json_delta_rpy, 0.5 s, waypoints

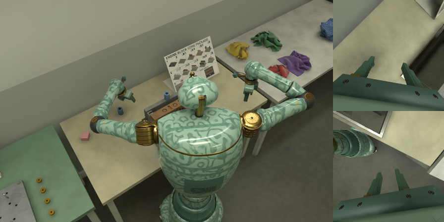R 346 -328 1107, 1 -1 -100, 93 -36 1, 36. L 561 375 950, 34 -20 -92, -50 -87 1, 76. Base. Camera -671 161 2221, 65 -2 -76, -8 -100 -4

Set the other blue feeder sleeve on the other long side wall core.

{"right": {"position": {"x": 0.2, "y": -0.1, "z": -0.2}}, "left": {"position": {"x": 9.1, "y": 75.1, "z": -80.9}, "rotation": {"roll": 2.1, "pitch": 2.7, "yaw": 0.2}}, "base": {"forward": -0.1, "left": 0.1, "turn_left": 0.0}}
